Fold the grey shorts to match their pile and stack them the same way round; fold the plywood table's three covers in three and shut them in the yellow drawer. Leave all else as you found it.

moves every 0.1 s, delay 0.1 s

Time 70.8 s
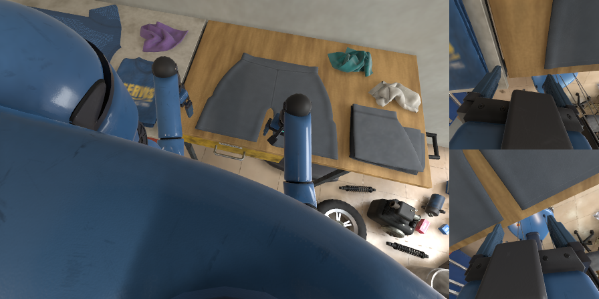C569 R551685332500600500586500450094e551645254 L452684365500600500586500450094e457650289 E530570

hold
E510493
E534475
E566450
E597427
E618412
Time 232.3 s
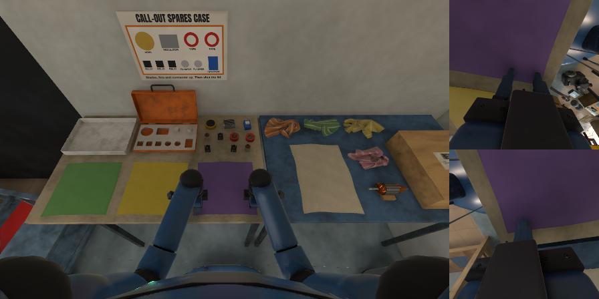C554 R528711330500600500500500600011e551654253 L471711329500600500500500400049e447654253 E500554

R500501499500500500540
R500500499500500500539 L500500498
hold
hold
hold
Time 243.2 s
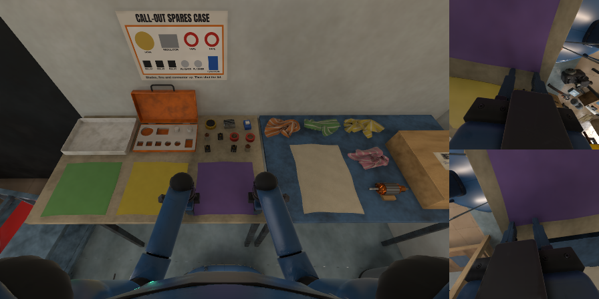C554 R535711327500600500500500600036e552654249 L461711326500600500500500400036e445654248 E500554

R515499500 L491501500
R509501500 L494501500
R504502500 L497502499
R502503500 L499504499
R501504500 L500504500
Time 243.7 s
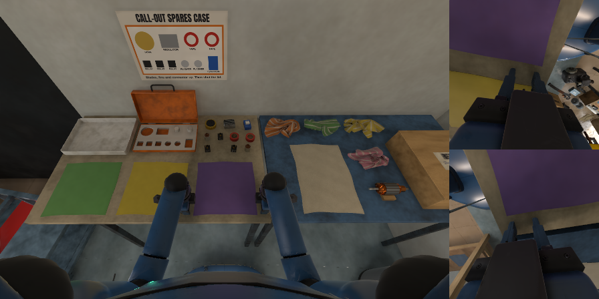C554 R540711327500600500500500600036e552654248 L459712326500600500500500400036e445654247 E500554

R501504500 L500503500
R500503500 L500502500
R500502500 L500502500
hold
hold
R499499500500500500505 L498499500500500500504
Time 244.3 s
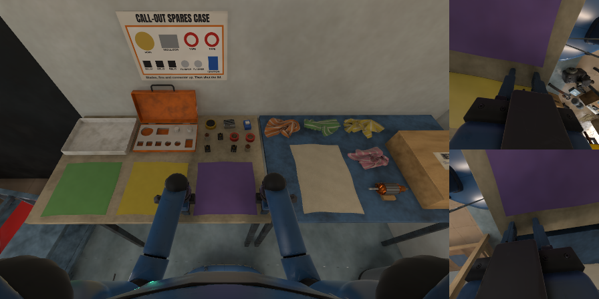C554 R540712327500600500500500600036e552654248 L459712326500600500500500400036e445654248 E500554

R497495501500500500510 L497495501500500500509
R494489502 L496489503
R491485502500500500514 L494486504500500500514
R490487503 L492488504
R489491504500500500509 L491491505500500500508
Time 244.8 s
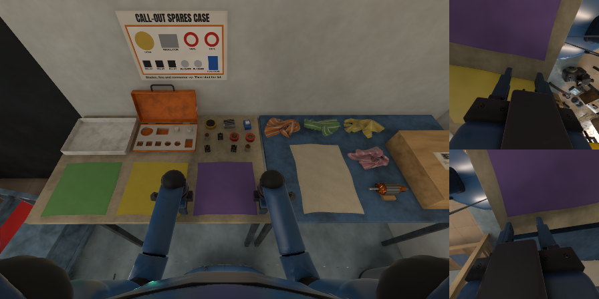C554 R537707328500600500500500600050e552654249 L456708327500600500500500400050e445654248 E500554

R486496506 L489495507
R482499508500500500509 L486498509500500500509
R477499511 L482500511
R473500513500500500509 L478500513500500500509
R471500514 L476500515
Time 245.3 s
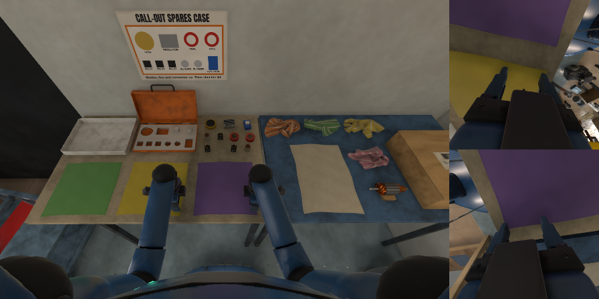C554 R525706333501600500500500600077e549654257 L447706333500600500500500400076e445654254 E500554

R470500515500500501509 L476500515500500500509
R472499514 L478499514
R476499512500500500508 L481499512500500501509
R482500509 L486500509
R489500506 L491500505
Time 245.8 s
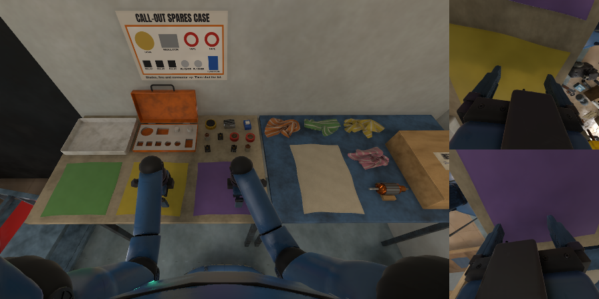C554 R512706340501600500500500600094e544652266 L436706340500600499500499400094e444653260 E500554

R495501503 L496501502501500500500
R499504500 L499504501
R500507499 L500507500
R500508500 L500508499
R500508500 L500508499
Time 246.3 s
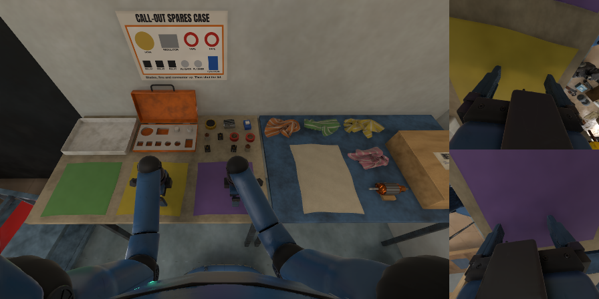C554 R509709341500600500500500600094e542651268 L434709341500600500500500400094e443653261 E500554

R500507500 L500507500
R500505500 L500505500
R500503500 L500503500
R500502500 L500502500
R500502500 L500502500
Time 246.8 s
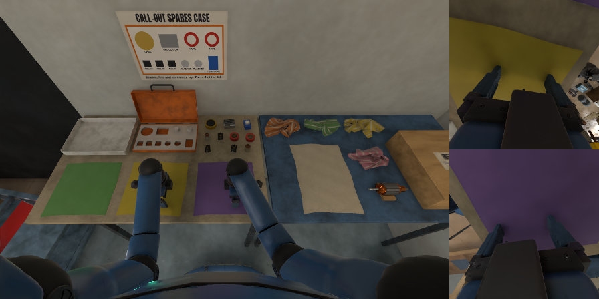C554 R509711341500600500500500600094e542651268 L434711341500600500500500400094e443653261 E500554

R500502500 L500502500
R500502500 L500502500
hold
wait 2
R500500499500500500496 L501501500500500500496
hold
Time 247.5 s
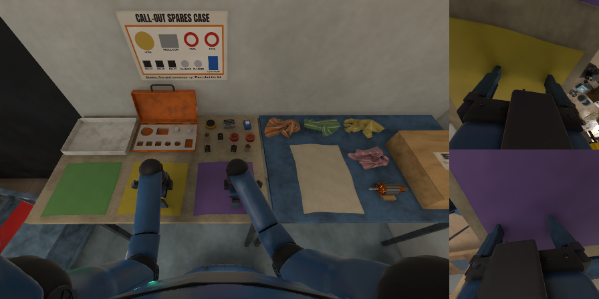C554 R509712341500600500500500600094e542651268 L434712341500600500500500400094e443653261 E500554

hold
hold
L500501500
hold
hold
R501500500500500500495 L500500500500500500495
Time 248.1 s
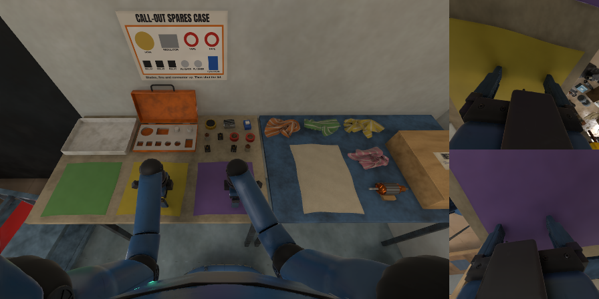C554 R509712341500600500500500600090e542651268 L434712341500600500500500400090e443653261 E500554

hold
R500500500
hold
R500500500500500500496 L500500500500500500495
hold
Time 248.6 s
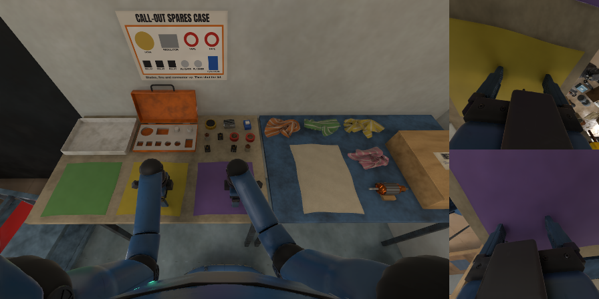C554 R509712341500600500500500600081e543651268 L434712341500600500500500400080e443653261 E500554

R500500500500500500496 L500500500500500500496
hold
R500500500500500500495 L500500500500500500496
hold
R500500500500500500496 L500500500500500500495
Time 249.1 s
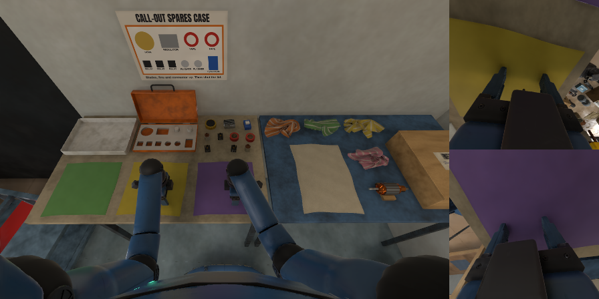C554 R509712341500600500500500600071e543651268 L434712341500600500500500400072e443653261 E500554

hold
R500500500500500500495 L500500500500500500496
hold
R500500500500500500496 L500500500500500500495
hold
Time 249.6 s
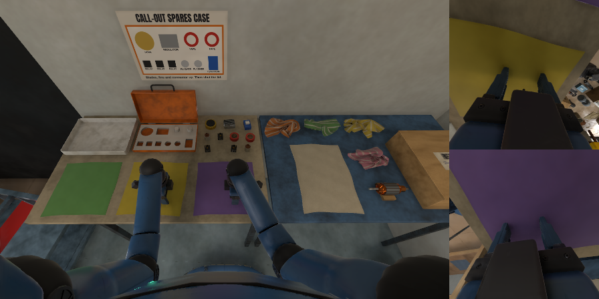C554 R509712341500600500500500600059e543651268 L434712341500600500500500400058e443653262 E500554

R500500500500500500495 L500500500500500500496
hold
R500500500500500500496 L500500500500500500495
hold
R500500500500500500495 L500500500500500500496
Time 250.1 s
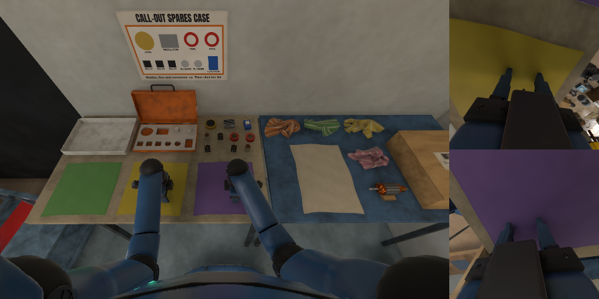C554 R509712341500600500500500600049e543651268 L434712341500600500500500400049e443653262 E500554

hold
R500500500500500500496 L500500500500500500495
hold
R500500500500500500495 L500500500500500500496
hold
